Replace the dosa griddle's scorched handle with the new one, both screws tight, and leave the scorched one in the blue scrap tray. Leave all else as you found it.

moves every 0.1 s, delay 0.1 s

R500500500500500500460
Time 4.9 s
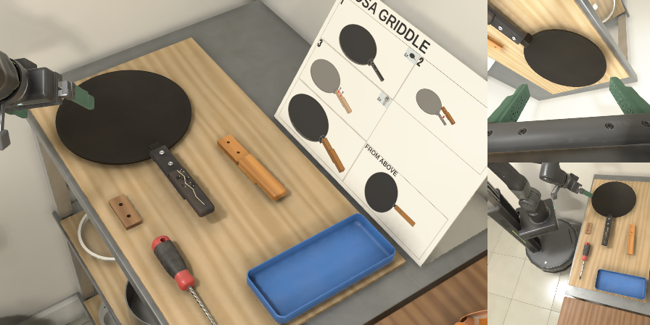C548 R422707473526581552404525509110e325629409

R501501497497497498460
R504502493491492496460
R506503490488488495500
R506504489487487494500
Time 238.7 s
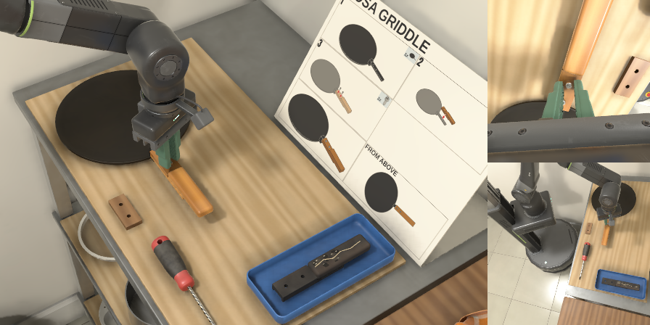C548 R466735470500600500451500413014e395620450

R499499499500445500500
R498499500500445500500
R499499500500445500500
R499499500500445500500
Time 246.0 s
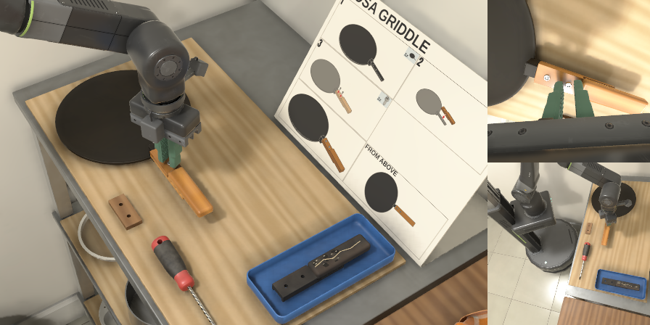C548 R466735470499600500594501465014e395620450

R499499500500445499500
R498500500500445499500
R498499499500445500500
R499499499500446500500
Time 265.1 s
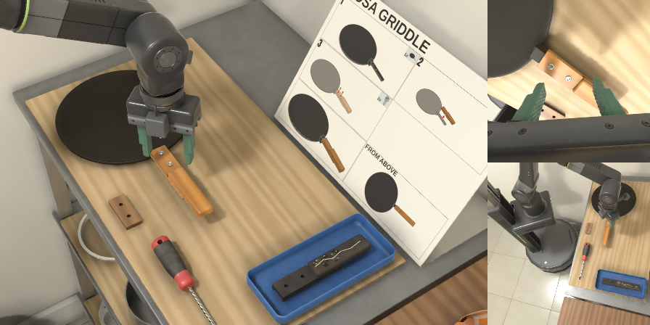C548 R465731468499600494598500483064e393619450

R496495480484490502500
R496494480484489501500
R496494480484489501500
R497494480485490500500
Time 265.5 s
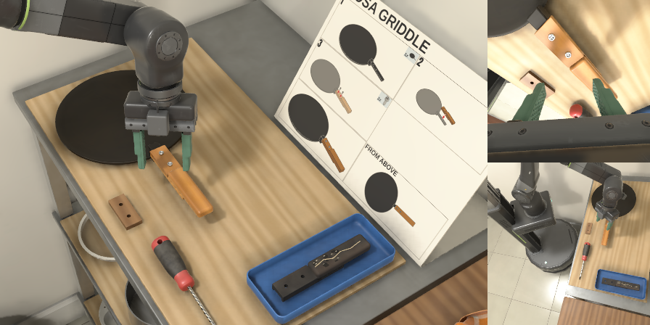C548 R464729461499597474600500497064e393620451

R498494480485490499500
R497495480484489498500
R497497481484489498500
R498498481484489497500
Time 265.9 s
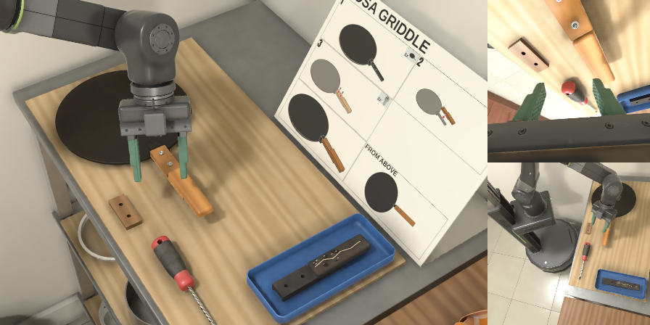C548 R464727452506588453599500513064e392620453

R499500481485489497500
R498501481485490496500
R499502482485490495500
R499503483485489495500
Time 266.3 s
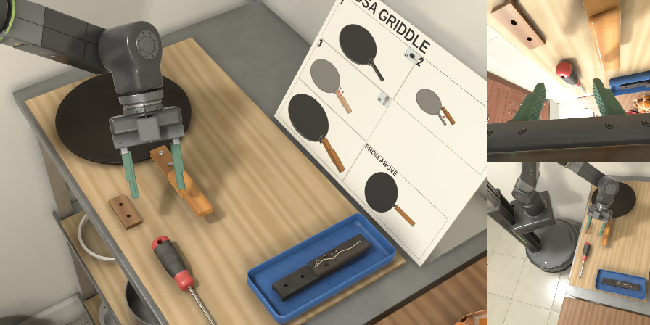C548 R464727444518575437596500528064e392620455

R499504483485489495500
R499503482486489494500
R499503482486489493500
R499502483487490493500
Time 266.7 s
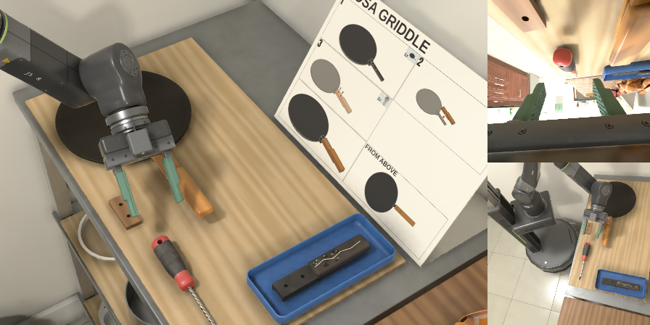C548 R464729437535558426590500543064e395622456

R499502487489491493500
R499501492493495496500
hold
hold
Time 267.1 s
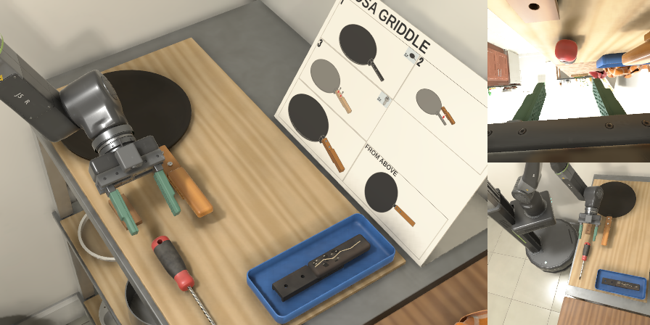C548 R464730432548543424584500554064e399624457

hold
R502506494
R506515488
R509521484
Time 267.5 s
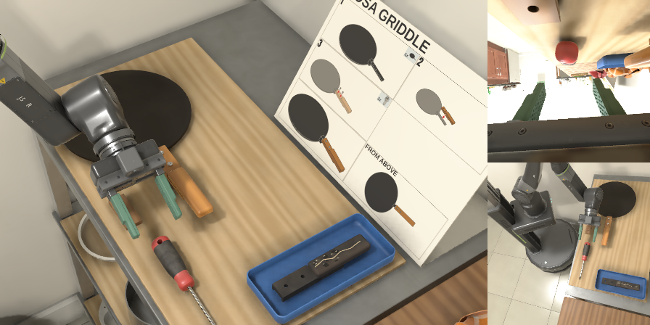C548 R465732430548542423584501553064e400625457

R509523484
R507520486
R505516490
R503512493
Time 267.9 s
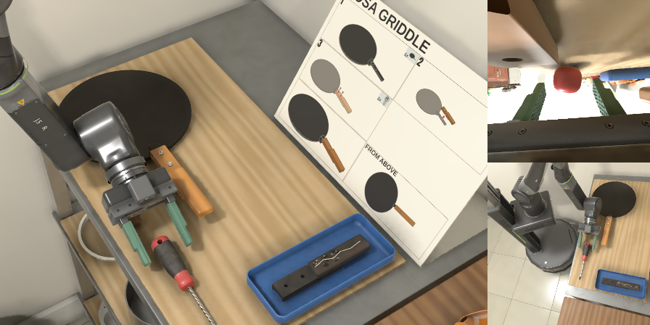C548 R469741424548543423585501553064e409631455

R501508496
R500504498
hold
hold
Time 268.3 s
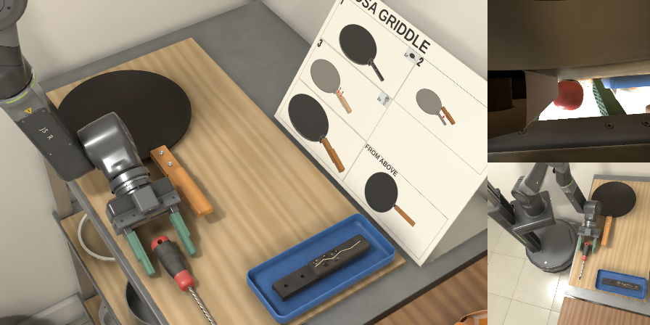C548 R470744423548543423584501553064e413634455

R499499500500501499460
R499499500500501499460
R499499500500500500460
hold
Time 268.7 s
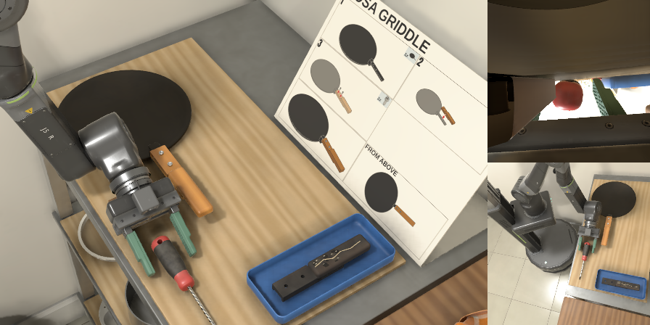C548 R470744423548542423585500553064e413635455

R498499499500500500460
R498499500500500500466
hold
R499499500
hold
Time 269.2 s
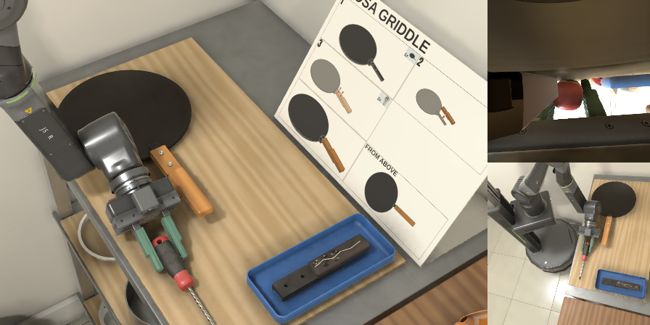C548 R470744423548543423585500553033e413634455

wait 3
R499491500502499500500
R499481500503499501500
R498469501505498503500
R499461504507498505500
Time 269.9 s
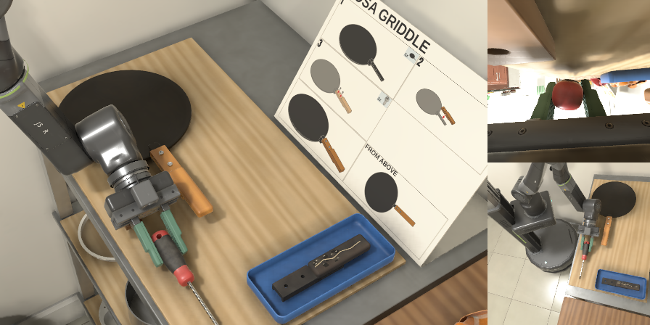C548 R470739423548546425584500554033e410631453

R499457510510497507500
R499458516513496508500
R499462520514495509500
R499467523514495510500
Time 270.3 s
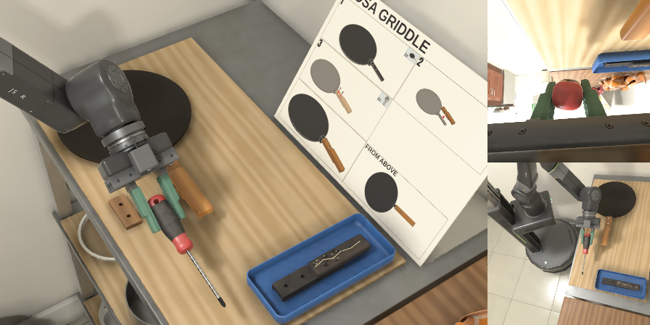C548 R470722428545562436581500558033e392617445

R499471525514495510500
R499473525514495511500
R499474525514494511500
R498475526513494511500
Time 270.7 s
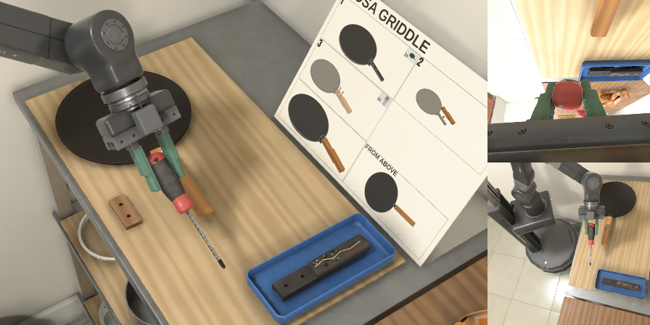C548 R470709439537582457576500565033e376610439

R498477526513495512500
R498479525513495512500
R498481524513495512500
R497483525513495513500
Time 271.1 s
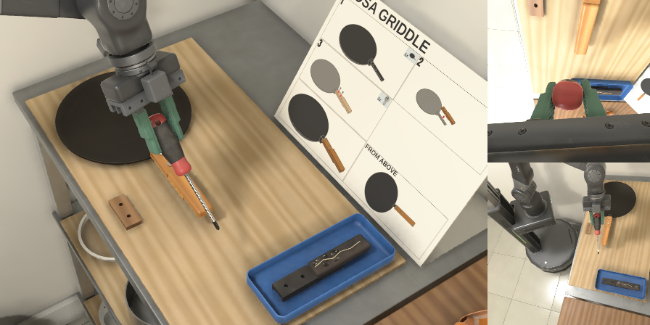C548 R469701449526593474571500570033e374609438

R497486525512495513500
R497489525512495513500
R497491524512495513500
R497493524512495514500
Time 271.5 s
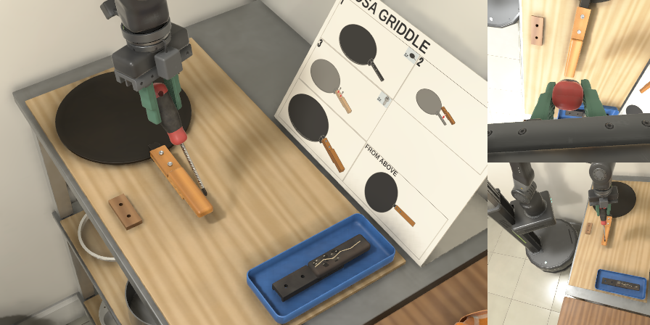C548 R468695460508599493565500576033e377610439

R496494524512495514500
R496496524511495514500
R496497524511495514500
R496499523511495514500
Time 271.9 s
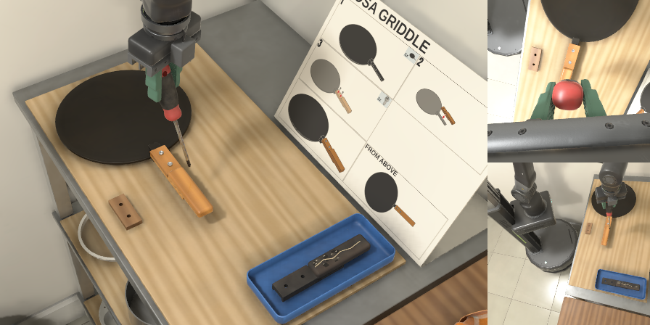C548 R466693470487599509559500581033e385613441

R496500520509496512500
R497501516507497510500
R497500509504498506500
R498500503
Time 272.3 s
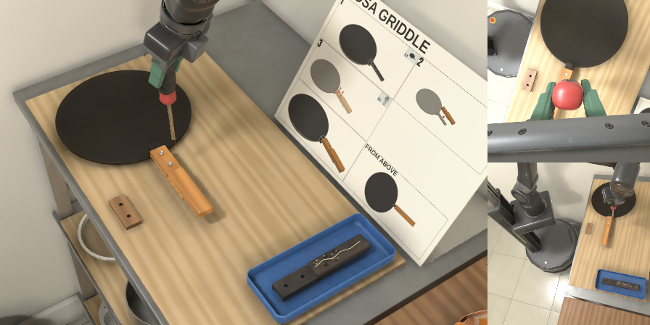C548 R466693479470593519554500584033e394618444

hold
hold
R492503497
R485506496
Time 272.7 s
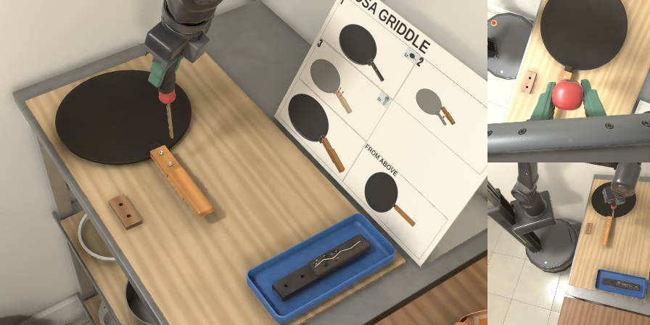C548 R465694479469593520554500584033e395619445

R485507496
R490508498500500500500
R495509499
R497507500500501500500
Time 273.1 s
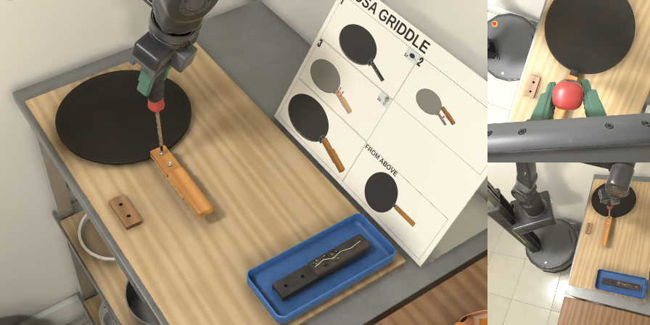C548 R460698477469593520554500584033e392617443

R499503500500508500500
R499503500500516500500
R499502500500519500500
R499502501500520500500
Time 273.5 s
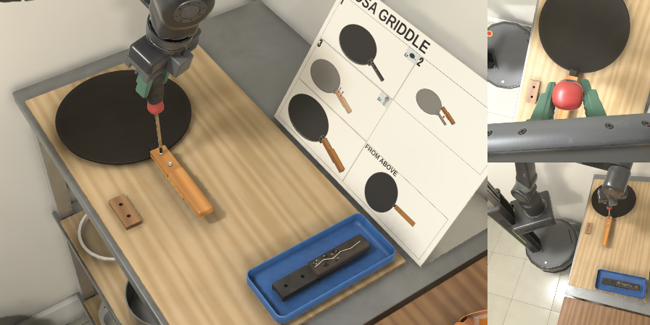C548 R460698478472593525566500575033e391616442

R499502501499520500500
R499501501500520500500
R500501500500520500500
R500501500500520501500
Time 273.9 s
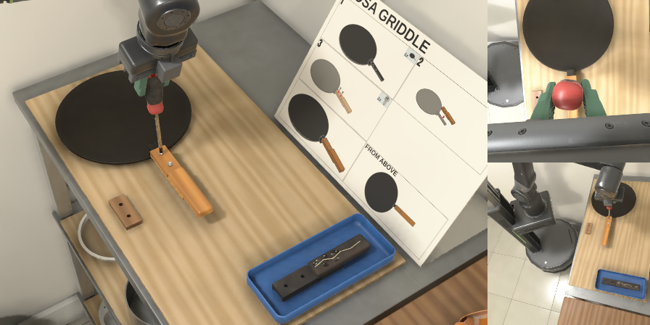C548 R460698478481593532585499553033e386613440

R500501501500520501500
R499501501499520500500
R499501501499520500500
R500502500500521500500
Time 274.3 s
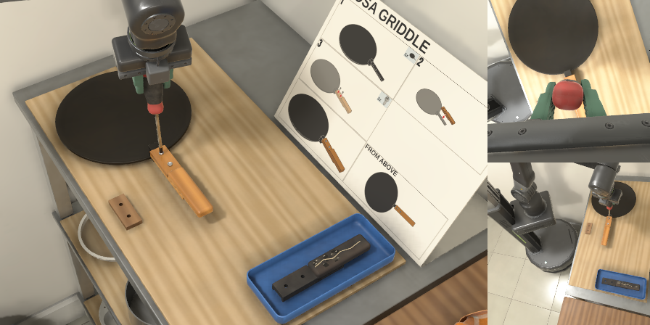C548 R461698478491593536597500524033e381611437

R500501500500521501500
R500501500500521501500
R500502500499521501500
R500501500500521500500
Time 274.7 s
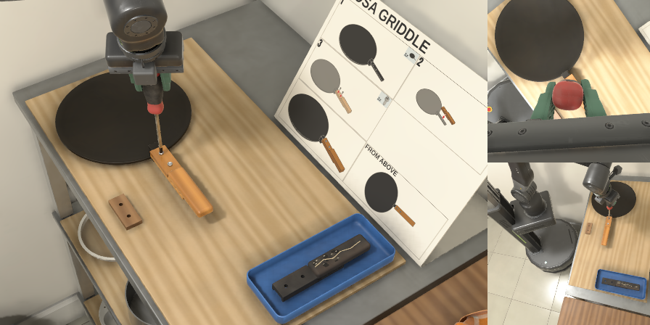C548 R461698478502593537600500496033e376609436

R500501500500521501500
R500501500500521501500
R500501500499522501500
R499501500500522501500
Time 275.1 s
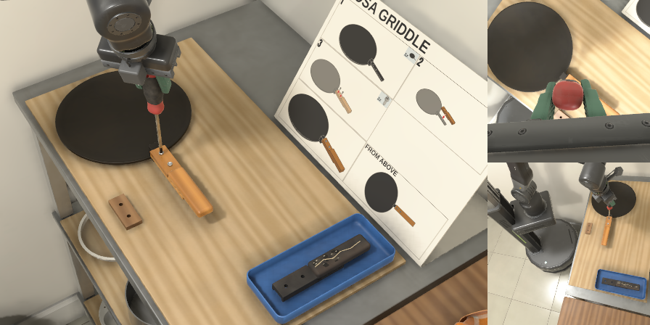C548 R462698478511593536596500472033e373608435

R499501500500522501500
R499501499500521501500
R500501499500521501500
R500501499500522501500
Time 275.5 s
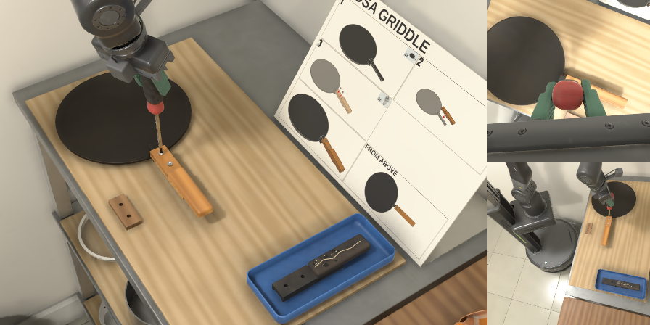C548 R462698478521593531584500446033e369607434

R499501500500522501500
R499501500500522501500
R500501500500522501500
R500501499500520501500
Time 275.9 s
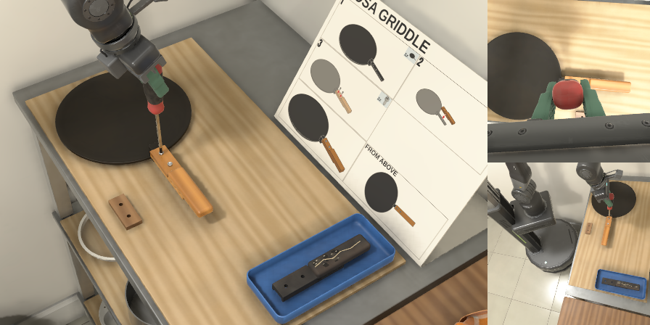C548 R462698478529593524565499424031e366607435

R499501499501514501500
hold
R499501500
R499501500500503501500
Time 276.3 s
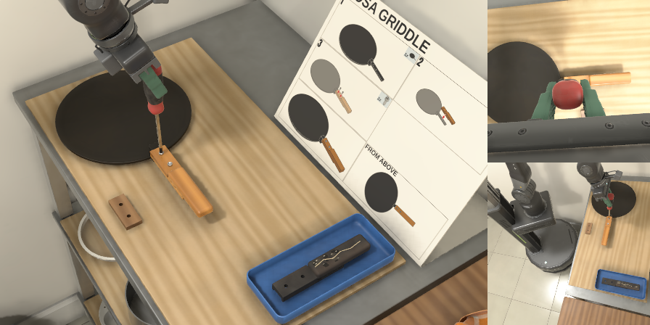C548 R462698478532593520554500416031e365606435

hold
hold
R499501500500498501500
R499500500500494501500
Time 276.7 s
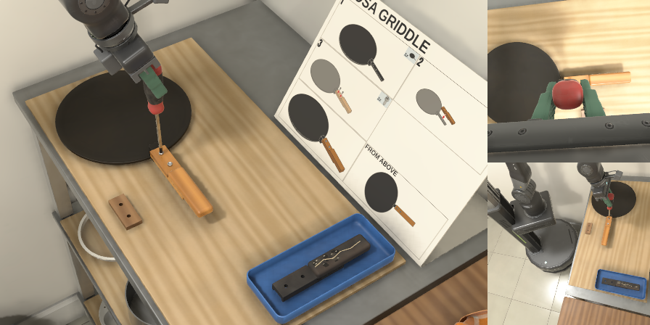C548 R462698478532593520553500415031e365606435

R499496500500494501500
R498492500500496501500
R499489497500493500500
R500490494500487500500
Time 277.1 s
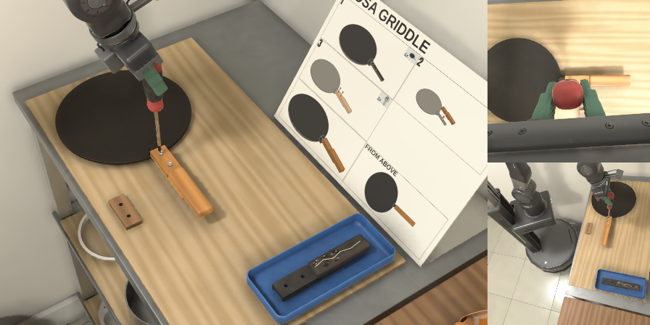C548 R462697478529593522560500420031e365606435

R500493492500484500500
R499496492500483500500
R500498492500483500500
R500499493500482500500
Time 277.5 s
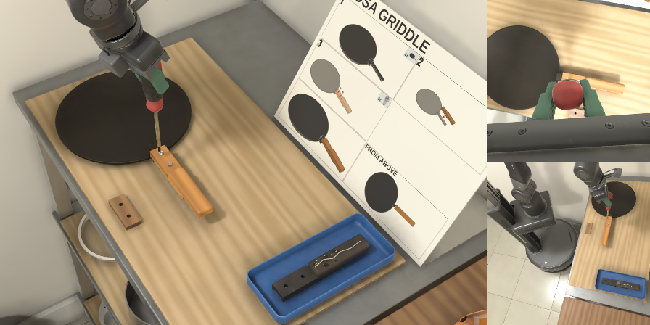C548 R462694474523593528577500436031e365606433

R499499492500482500500
R499498492500483500500
R499498492500483500500
R499498492500484500500
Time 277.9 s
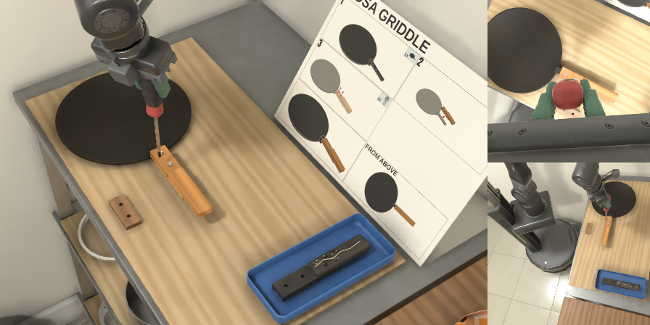C548 R463694471515593533591501458031e368607432

R499499495500490500500
hold
hold
hold
hold
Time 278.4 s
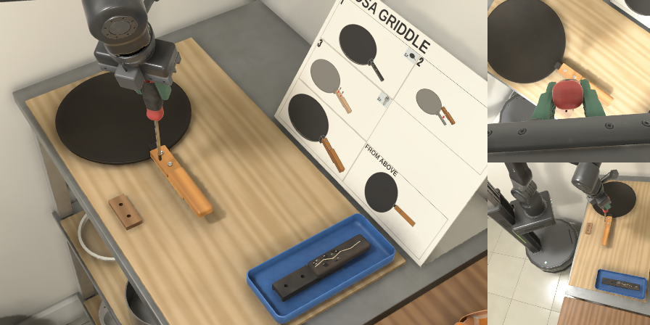C548 R463694469511593535595501469031e370607432

R503502502500508499500
R508504503500515499500
R508507504500516500500
R506509502501512500500
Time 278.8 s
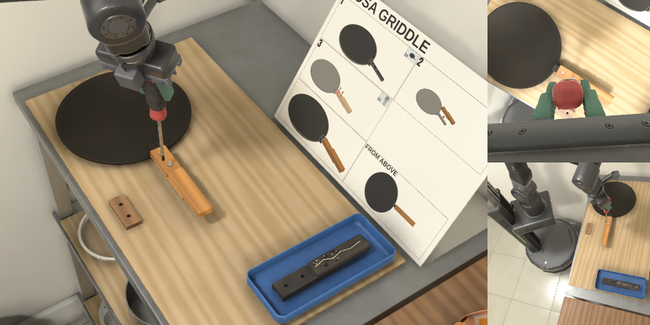C548 R464695470515593533591500459031e370607433

R503509501501507499500
R500507500500504499500
R499503500500508500500
R499503500499515500500
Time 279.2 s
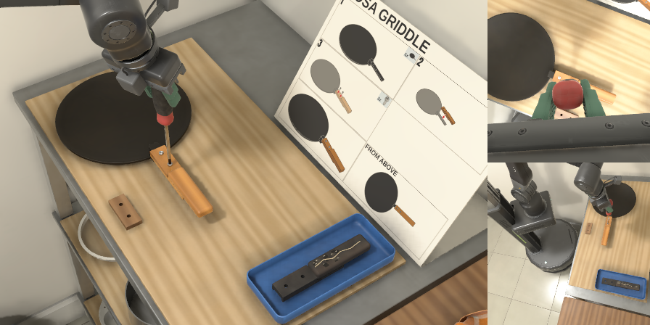C548 R466698471519593532585500448031e371608433

R499503500499519501500
R500503499500519501500
R500503499500519501500
R499502499500520500500
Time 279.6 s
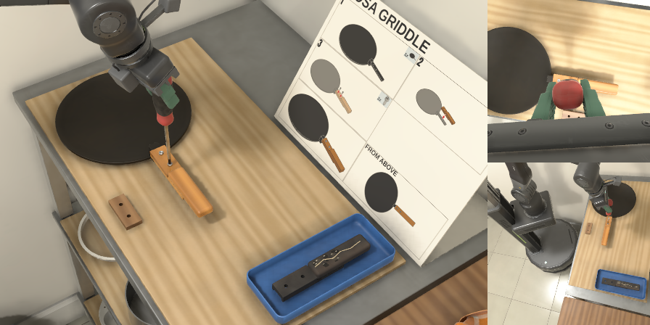C548 R467698471527593527570500429031e369607433

R499502499499520500500
R499502499500520501500
R500502499500520501500
R499502499500520501500
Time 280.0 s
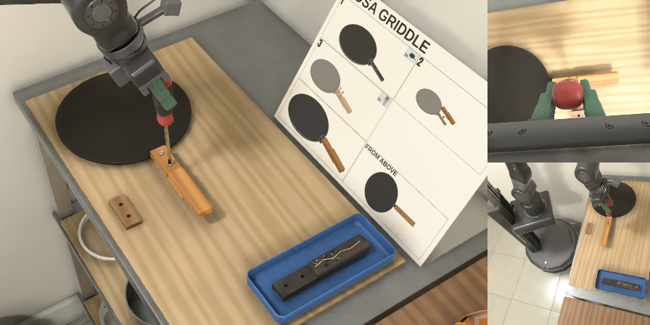C548 R467698471533593518547500412031e367607434

R499502499500520501500
R499502499500520501500
R499502499500521501500
R499502499500521501500
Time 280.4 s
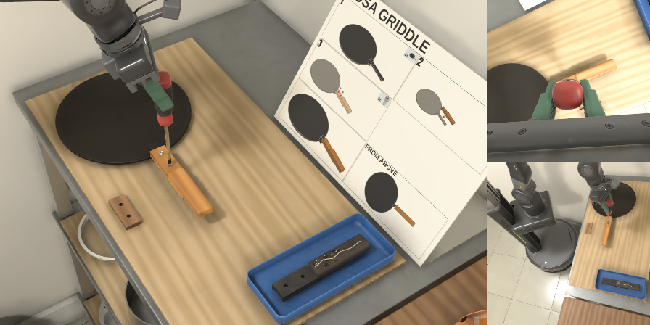C548 R467698470536593508521500402031e367607436

R499502499500521500500
R499502499500521500500
R499502499500521501500
R499502499500521501500
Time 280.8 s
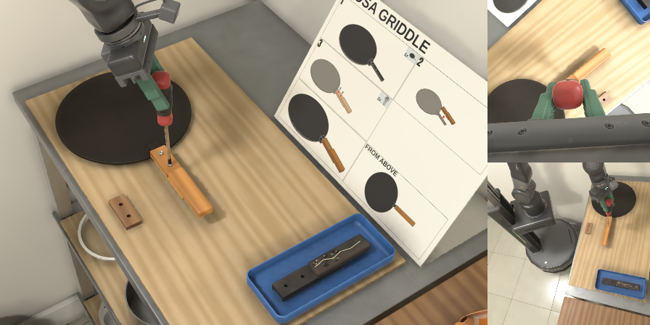C548 R467698470537593497492500400031e368607438

R499502498501521500500
R498502498501521500500
R498502499500522500500
R499502499500522501500
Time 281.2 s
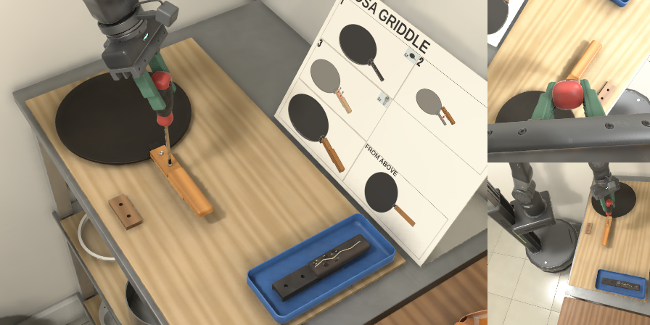C548 R467698470535593487465500406031e370608440

R499502499500522501500
R498502498501522500500
R498502498501522500500
R498502499500522500500
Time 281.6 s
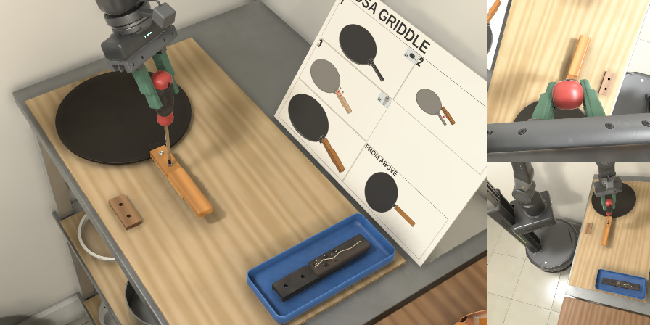C548 R467698469529593477437500422031e374610444

R498502499500523500500
R498502499500522500500
R499502499501515500500
R499502499
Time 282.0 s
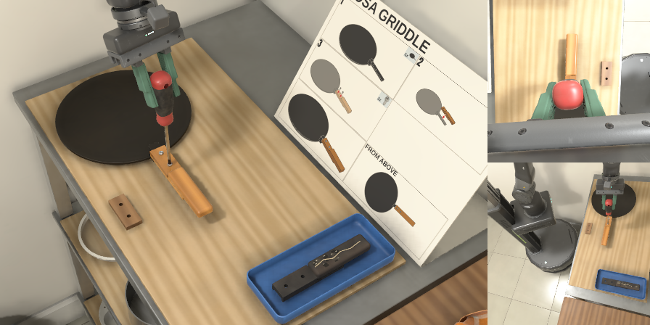C548 R466698469522593470420500440031e377612447

hold
hold
R499502499500499500500
R499501500500495500500
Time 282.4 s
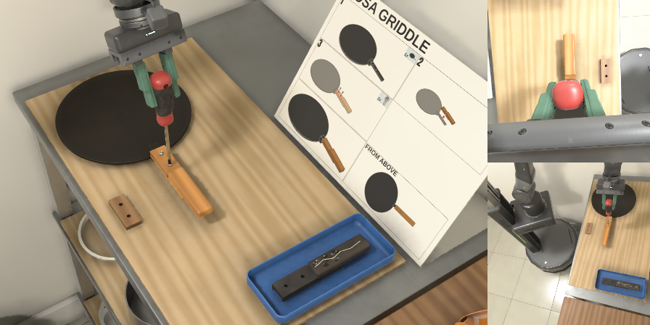C548 R466698469521593470418500443031e378612447

R499496500500495500500
R499489499501497501500
R499482497502495502500
R499481495504490503500
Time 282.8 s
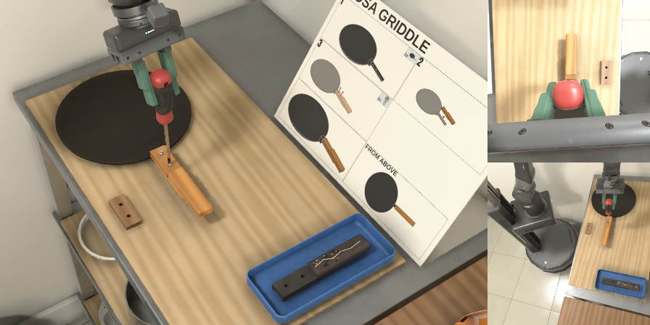C548 R466697469522593471421500439031e376611446

R499487494505486504500
R499493493506484505500
R498498494505483506500
R498499493505483507500
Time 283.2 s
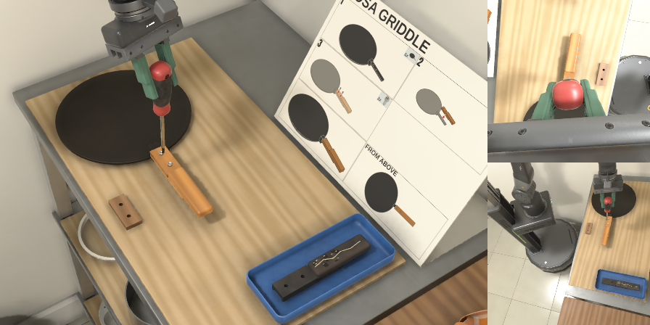C548 R466691467521596482434500425031e373609442

R498500493505483507500
R498500492505483507500
R497501492504483507500
R497501492503483508500
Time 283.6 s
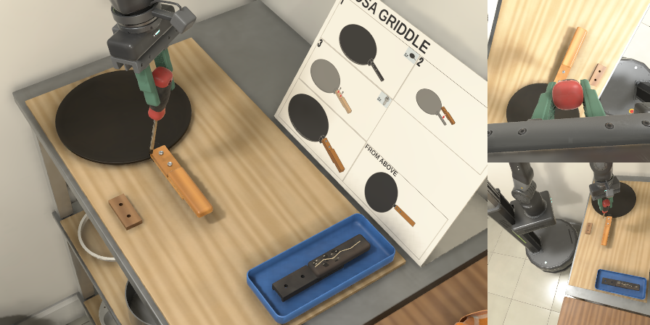C548 R466692464514599493455500411031e374609439

R497502492502484508500
R498502492502484508500
R497502492502483508500
R497502491501483508500
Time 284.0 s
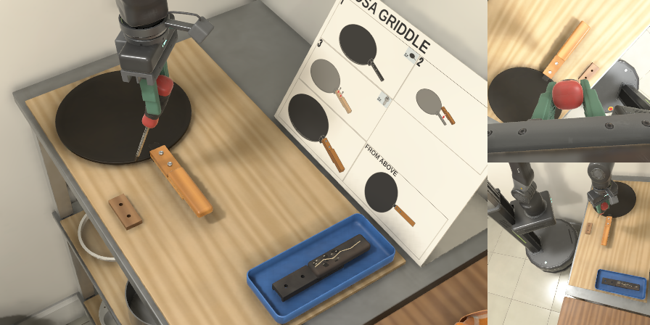C548 R465693461503600499478500402031e377610438

R497503491501483509500
R497503491500483509500
R497504491500483508500
R496504491499483508500
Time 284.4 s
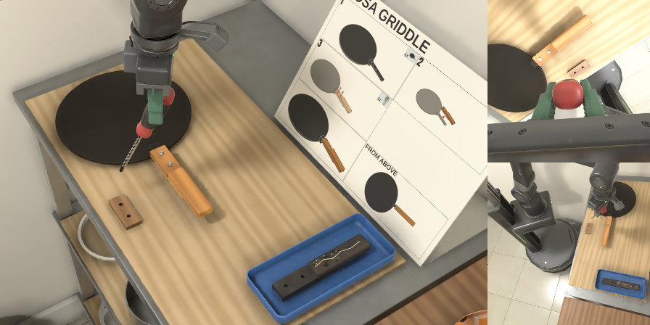C548 R465694457489599499507500400031e384612438

R496504490498483508500
R497504489498483508500
R497505489498483508500
R497506489497483508500
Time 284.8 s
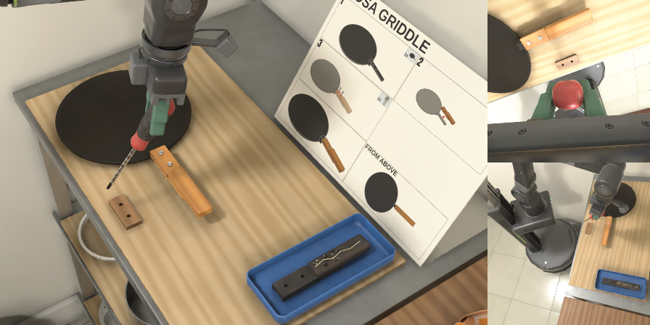C548 R464696452478597493532500405031e390615440

R497506489496483508500
R498507489496483508500
R498507489496483507500
R498508489495483507500
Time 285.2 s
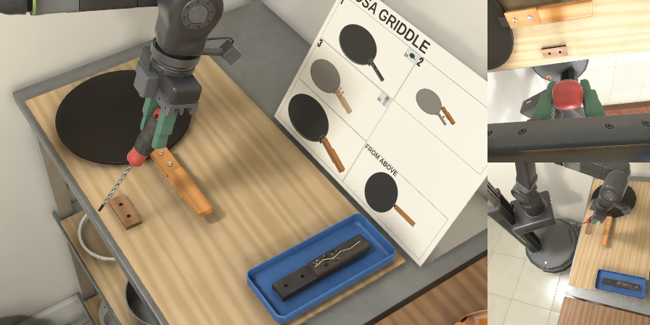C548 R464700447470594481555501416031e395618442

R498509489494483506500
R499510488494483506500
R499510488494483506500
R499510488493483505500
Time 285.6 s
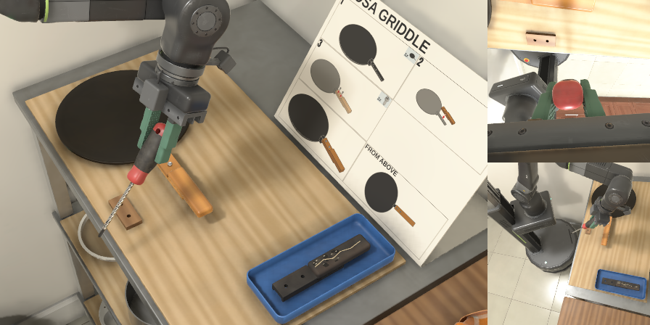C548 R463704443468589468572500430031e397620444

R499511488493483505500
R500511488493483505500
R500511488493483504500
R500511488492483503500
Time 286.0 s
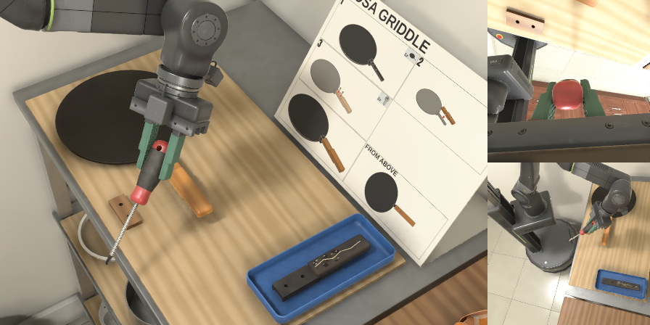C548 R464708438472583452587501451031e399621447

R500511488492483503500
R501511489492483503500
R501511489492483502500
R501512489492483501500
